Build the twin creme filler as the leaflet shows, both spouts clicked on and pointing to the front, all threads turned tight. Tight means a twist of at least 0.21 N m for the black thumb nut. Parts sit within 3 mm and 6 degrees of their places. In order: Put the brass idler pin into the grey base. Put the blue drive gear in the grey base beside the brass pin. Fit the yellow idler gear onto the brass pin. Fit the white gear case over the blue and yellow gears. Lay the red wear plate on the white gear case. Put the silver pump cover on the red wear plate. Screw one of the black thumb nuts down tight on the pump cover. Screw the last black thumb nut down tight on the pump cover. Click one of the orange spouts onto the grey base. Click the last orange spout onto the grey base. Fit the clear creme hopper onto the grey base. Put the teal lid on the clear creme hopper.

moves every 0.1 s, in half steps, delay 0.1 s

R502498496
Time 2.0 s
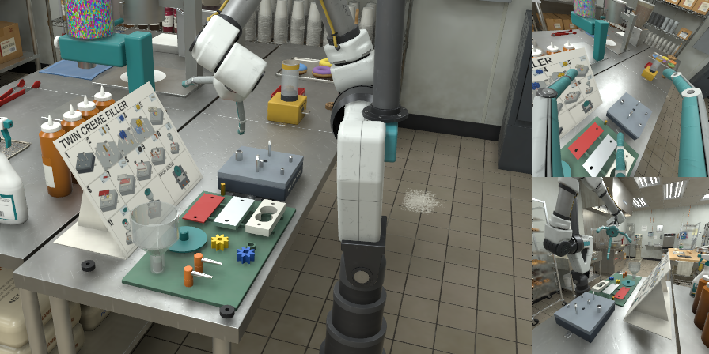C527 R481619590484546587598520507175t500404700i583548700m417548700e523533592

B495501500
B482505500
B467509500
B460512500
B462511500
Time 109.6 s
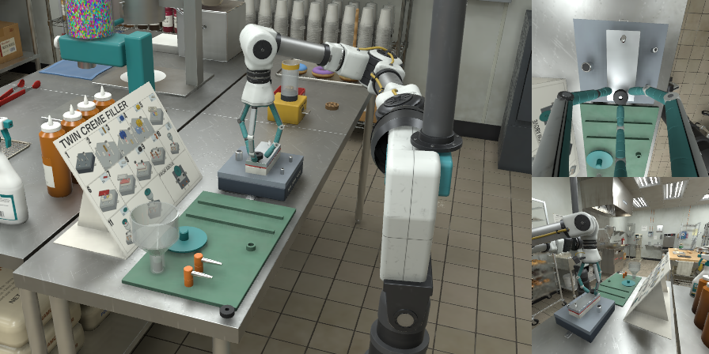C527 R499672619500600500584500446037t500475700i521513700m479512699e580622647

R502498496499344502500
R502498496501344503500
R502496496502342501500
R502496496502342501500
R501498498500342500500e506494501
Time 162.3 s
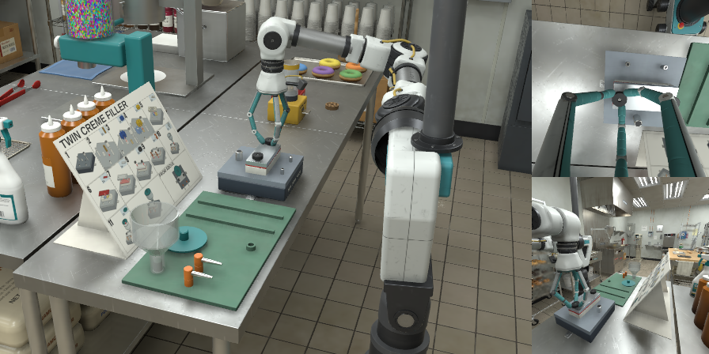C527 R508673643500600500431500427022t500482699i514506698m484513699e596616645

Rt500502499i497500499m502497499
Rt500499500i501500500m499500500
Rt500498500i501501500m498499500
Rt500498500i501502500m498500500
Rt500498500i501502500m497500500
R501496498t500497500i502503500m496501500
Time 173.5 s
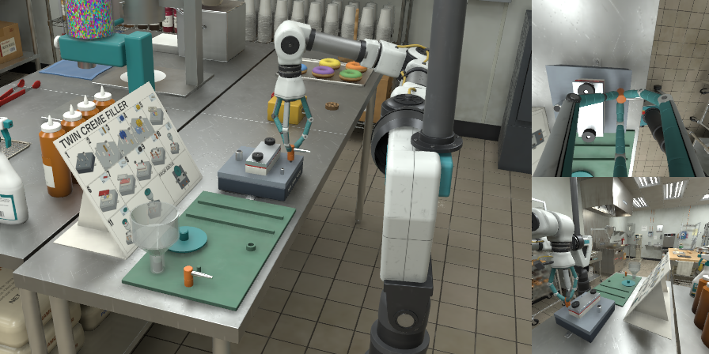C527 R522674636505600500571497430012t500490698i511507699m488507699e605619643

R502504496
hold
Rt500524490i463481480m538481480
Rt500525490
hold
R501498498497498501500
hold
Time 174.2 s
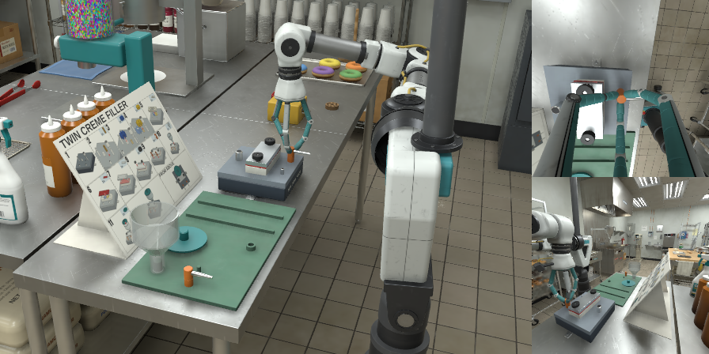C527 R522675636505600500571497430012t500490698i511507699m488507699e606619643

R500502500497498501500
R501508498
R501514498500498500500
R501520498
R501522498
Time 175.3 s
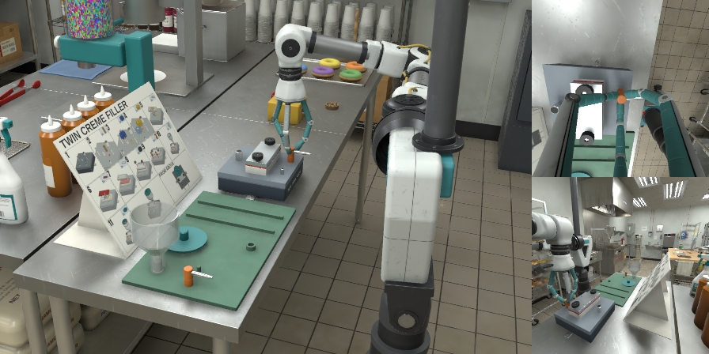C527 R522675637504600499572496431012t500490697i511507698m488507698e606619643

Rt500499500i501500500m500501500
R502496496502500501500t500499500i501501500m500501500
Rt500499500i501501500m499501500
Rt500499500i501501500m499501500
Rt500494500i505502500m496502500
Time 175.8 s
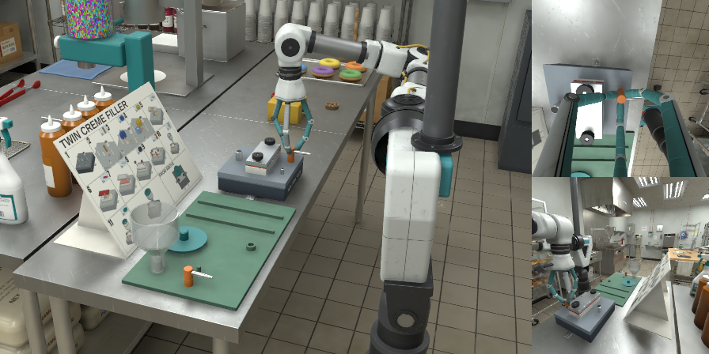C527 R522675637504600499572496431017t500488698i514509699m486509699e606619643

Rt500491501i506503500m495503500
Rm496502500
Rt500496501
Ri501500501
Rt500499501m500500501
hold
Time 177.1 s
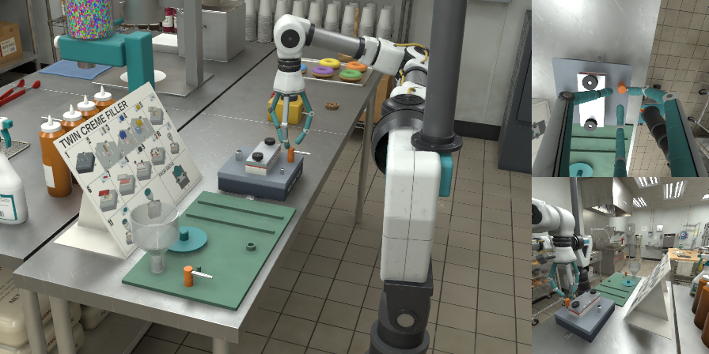C527 R519667630503600499576497435034t500477700i520511700m480511700e601618644

R449490338500466500500
R446498332499466502500
R445502329497466501500e362502507
R446502327497466501500e349496497
R448504328497464501500
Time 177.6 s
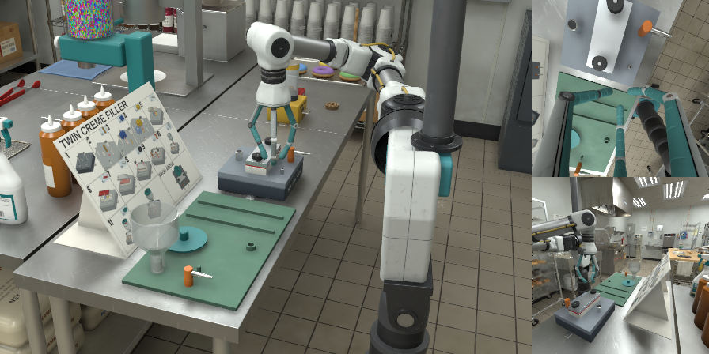C527 R507667596503600500589497455034t500477700i520511700m480511700e573618647

R448504328499464502500
R447504330499464502500
R445504329499464502500
R445504329496466503500e329496421
R446504327496466503500e336490404
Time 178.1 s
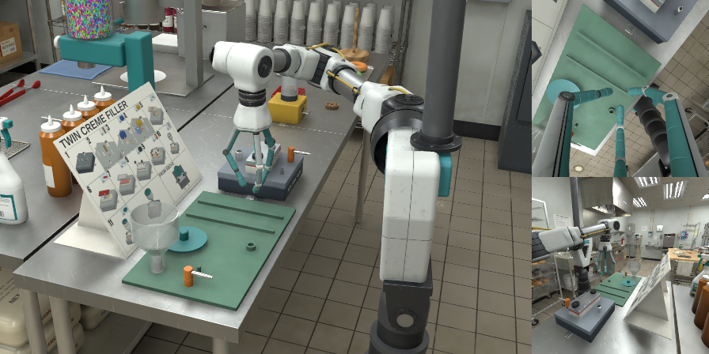C527 R495668562502600501598498479034t500477700i520511700m480511700e534617636

R448502328498466504500e351482398
R448502328498464504500e363466384
R448504328499464502500e375462375
R447504330499464502500
R444506335498466504500
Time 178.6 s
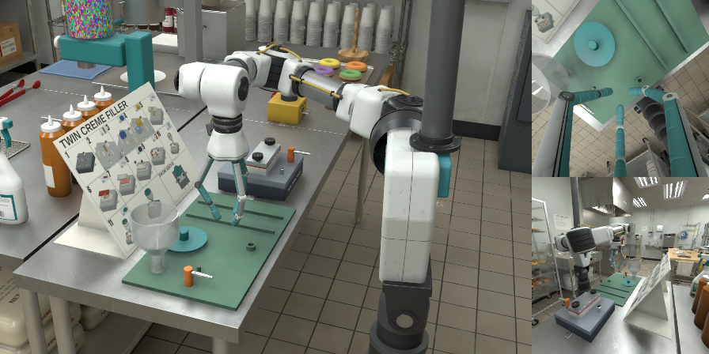C527 R484669527502600500600498504034t500477700i520511700m480511700e503611611

R426518364498470504500
R410530401498476504500
R417542448
R437544482499492502500
R464534499
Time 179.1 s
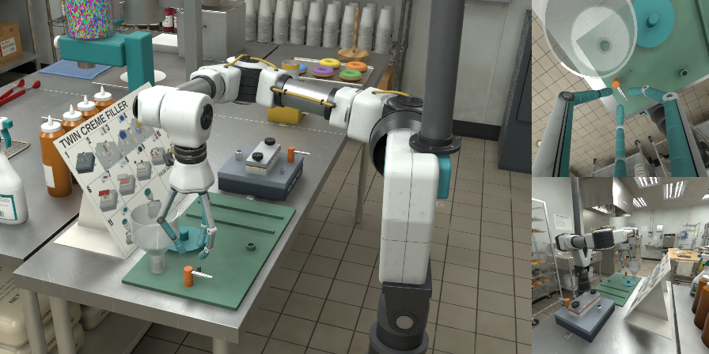C527 R467675509501600500598499519034t500476700i520511700m480511700e492613593

R486520501
hold
R501504498
hold
hold
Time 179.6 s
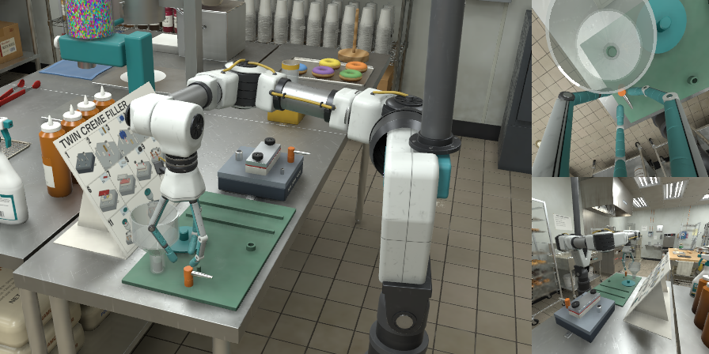C527 R465678509500600500598500520034t500477700i520511700m480511700e491615593

hold
R501514498
R503532499500502500500
R503542499
R504540497
R502526496
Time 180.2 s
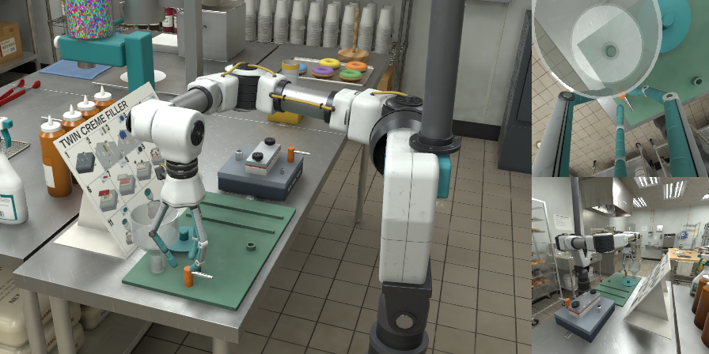C527 R465683509500600500598500519034t500477700i520511700m480511700e492618594

R502512496
hold
Rt500503500i497498500m503498500
Rt500506500i495497500m505497500
Ri495497500m505497500
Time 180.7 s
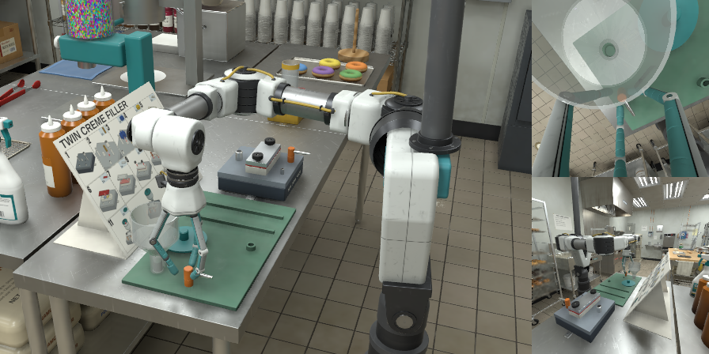C527 R466686509500600500598500519030t500478700i518510700m481510700e492619594

Rt500506500i495497500m505497500
Rt500506500i495497500m505497500
Rt500506500i495497500m505497500
Rt500506500i499500500m501500500
Rt500503499i495498498m505498498
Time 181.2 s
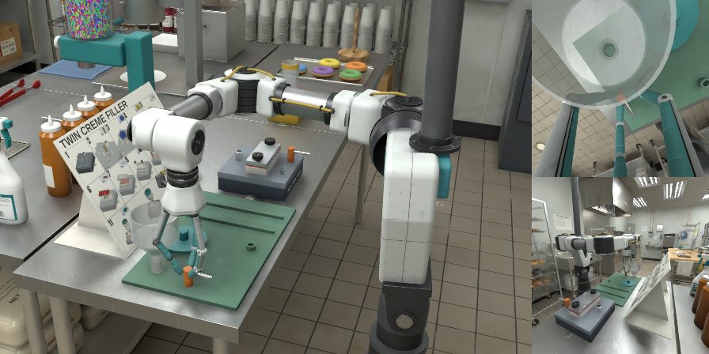C527 R466686509500600500598500519016t500487700i514507701m487507701e492619594

Rt500507497i488493495m512493495
Rt500511495i481489492m519489492
Rt500513495i480489492m520489492
hold
hold
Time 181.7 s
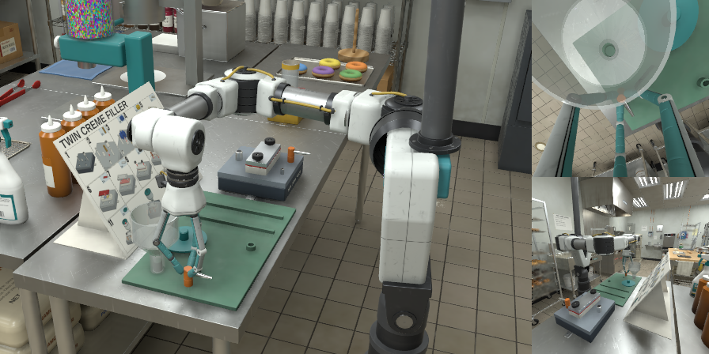C527 R466686509500600500598500519013t500489699i512507700m488506700e492619594

R506472497
R516446495
R549432497
R580436507
R590450551
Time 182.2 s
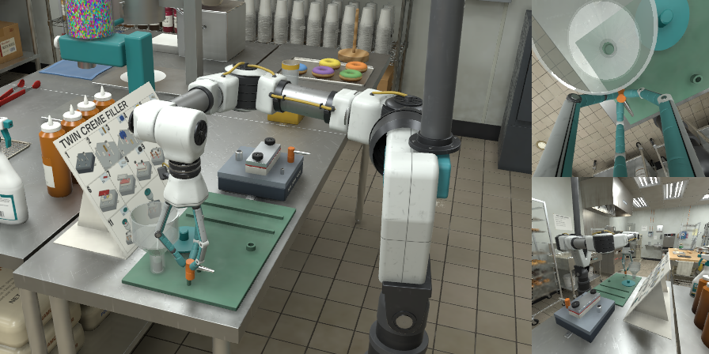C527 R470678509500600500598500519013t500489699i512507700m488506700e492615595

R582462600
R571474637
R564480654
R562482659m520491492e628506641
R559482660e642506632
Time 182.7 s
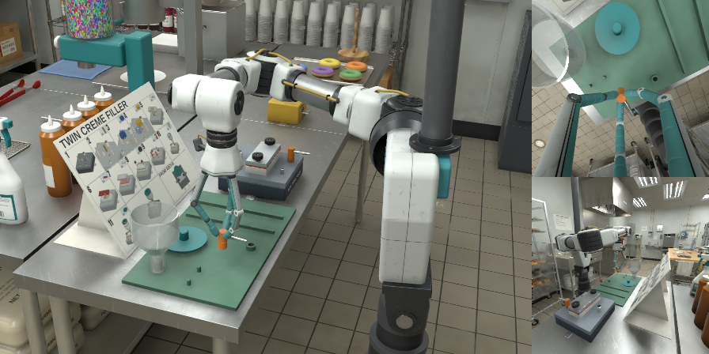C527 R485672531499600499598501519013t500489699i512507700m488506700e510614619

R559482660e657504622
R560482658e670506611
R558482657
R558482657
R558482657501498498500
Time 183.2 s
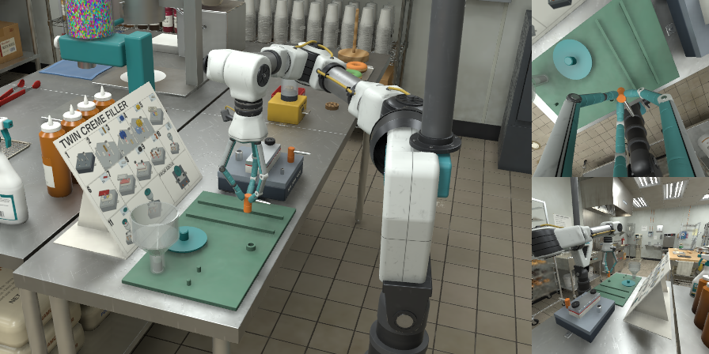C527 R497668565499600499598501519013t500489699i512507700m488507700e544615641

R559482660
R559482660
R557482659
R556482656
R555486646
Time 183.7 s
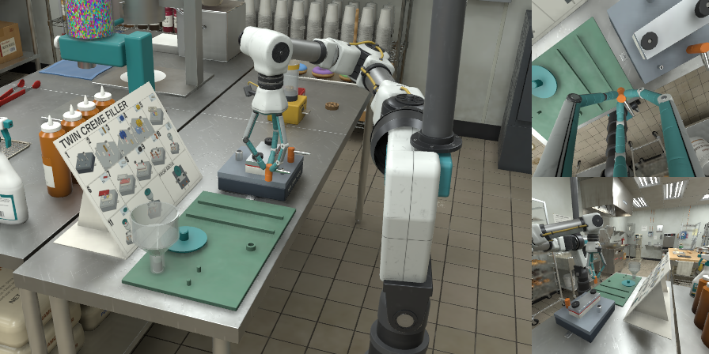C527 R509665598500600499598500520013t500489699i512507700m488507700e581618647

R542504612
R528524570
R512528532
R505520512
hold
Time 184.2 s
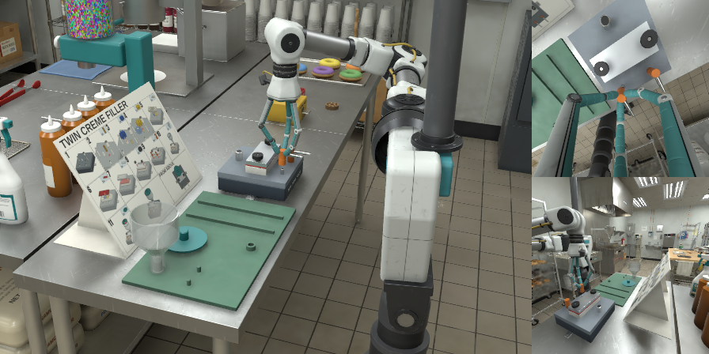C527 R516668616500600499598500520013t500489699i512507700m488507700e596618645

R502502496
hold
hold
hold
R501498498t500515494i476488489m525489489
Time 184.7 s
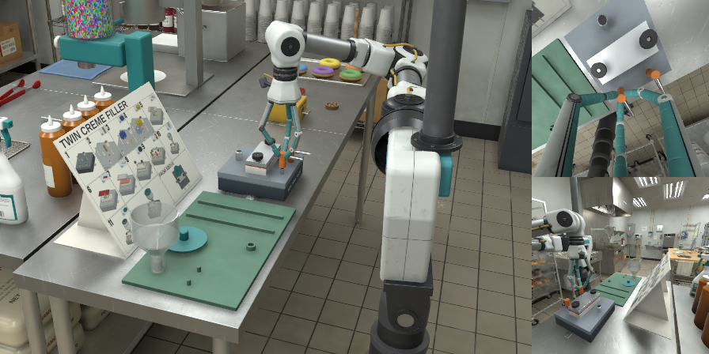C527 R516669616500600500598500520013t500489699i512507700m488507700e596618645

R499500497499498497500t500524490i465482482m536482482
R498504499500498496500t500527488i461479479m539480479
R499508497m540479478
R499512497
R500512496t500525489i460479478
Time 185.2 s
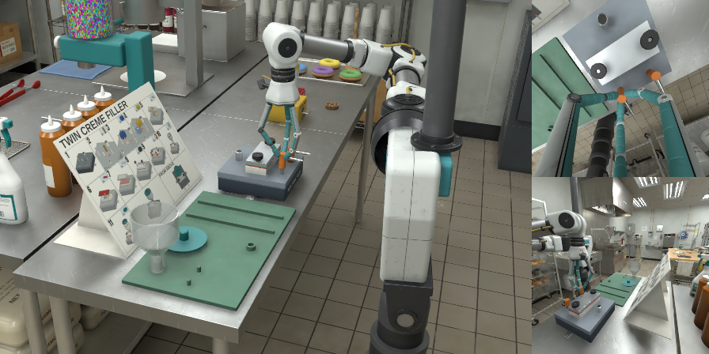C527 R515671617502600500598498520012t500491698i512507699m488507700e595619646

R502512496
R502512496
R501512498i461479479m539480478
R502512496
R502512496
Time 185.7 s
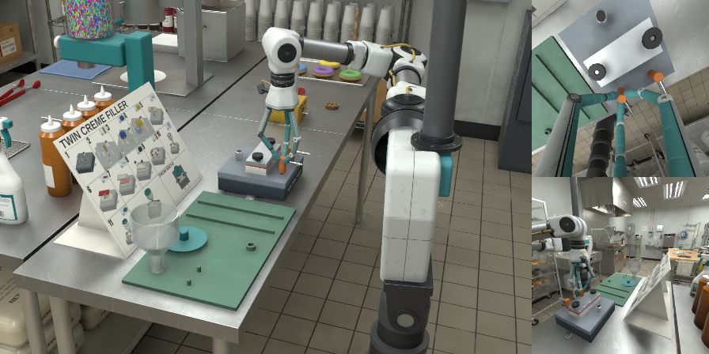C527 R515674617502600500598498521012t500491698i512507699m488507699e596619645

R502508496
hold
hold
R499500497499500497500
R496500498498500495500
R496506498
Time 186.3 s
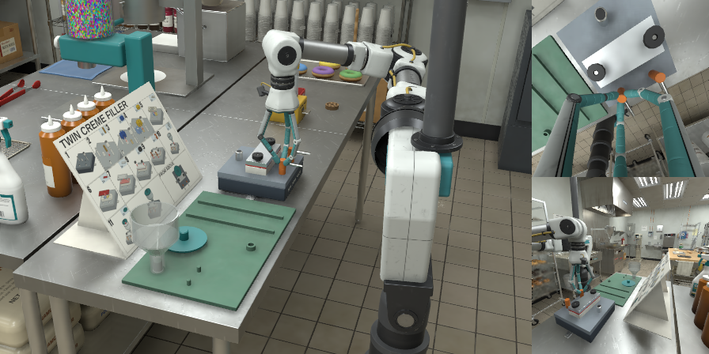C527 R515674617503600500598497521012t500491698i512507699m489507699e595619646

R497512496
R499518497
R499522497t500524490i460480479m539480479
R501522498t500526489i462478480m537477480
R501522498
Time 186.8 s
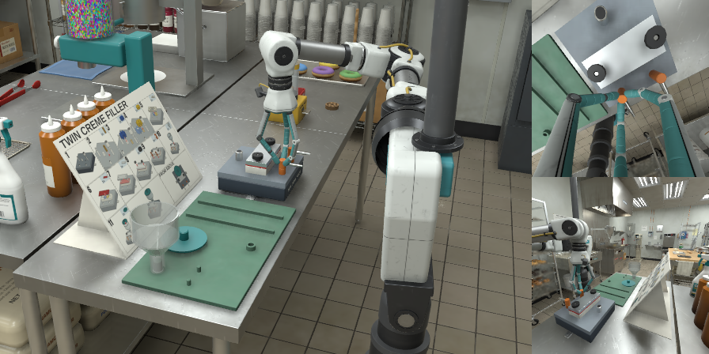C527 R515675616505600499598496521011t500492697i512508699m489508699e594619646

hold
hold
hold
R502508496
R502498496500500500500t500519492i471482486m529484486
R502496496t500507498i490494497m510495497
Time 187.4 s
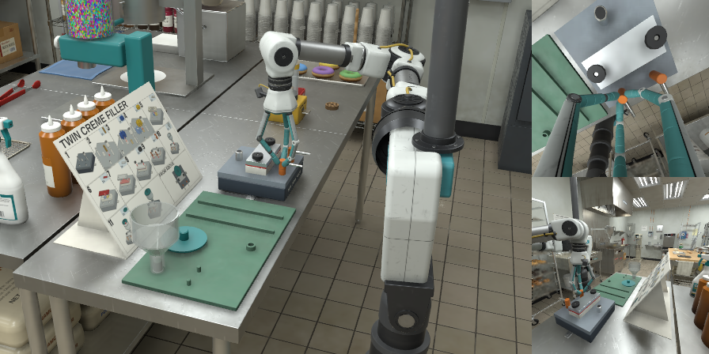C527 R515675617505600499598496521011t500492697i512508699m488506699e594619646

Rt500499500i500501500m500501500
Rt500499500i501501500m499501500
Rt500499500i501500500m499500500
Rt500498500i501500500m499500500
Rt500493500i504502499m496503499
Rt500489501i506503500m494504500
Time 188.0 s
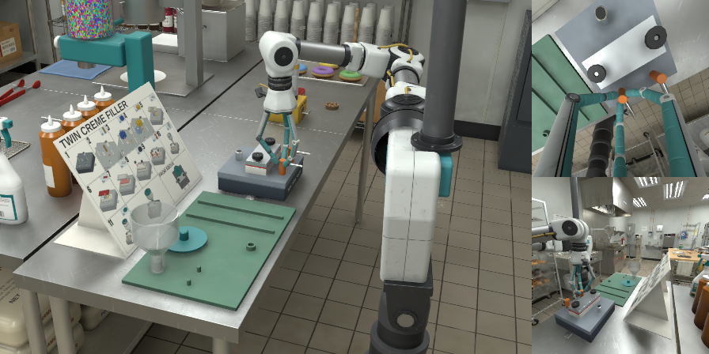C527 R515675617504600499598496521018t500489697i515510700m485507700e594619646

Ri504502500
Rt500495501m498502500
Rt500498501
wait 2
R499472497
R494448490500498504500t500496500i503501500m497502500
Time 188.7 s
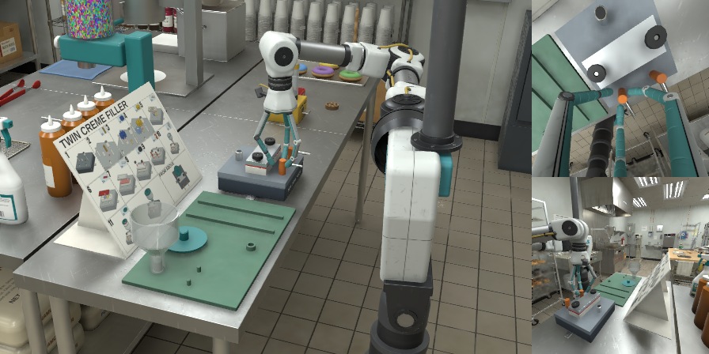C527 R515675617504600499598496521033t500477699i520512699m480511699e594619646

R479434459500488513500t500491500i508504500m492505500
R463438421498478524500t500486500i512507500m488507500
R448456387499468531500t500484500i514508500m486508500
R437472365500462538500t500484500i515508500m485508500
R433484356500458541500t500483500i515509500m485509500
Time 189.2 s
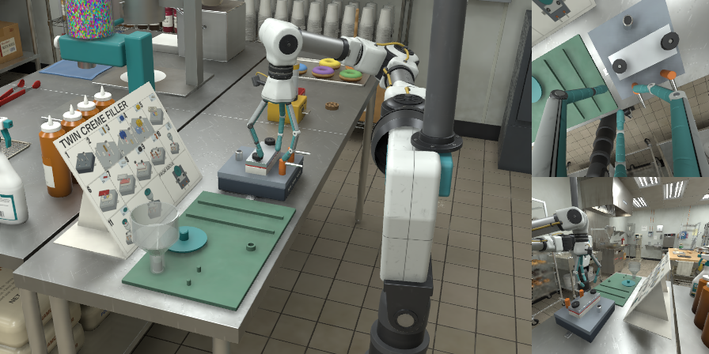C527 R508665604491600499594509532067t500460699i534520699m466520699e586618647

R432488354502458542500t500483500i515509500m485509500
R433490354506458544500t500483500i515509500m485509500
R432490354507460545500t500486500i513507500m487507500
R432490354509460546500e401476489
R432490354512462545500m496502500e384468478
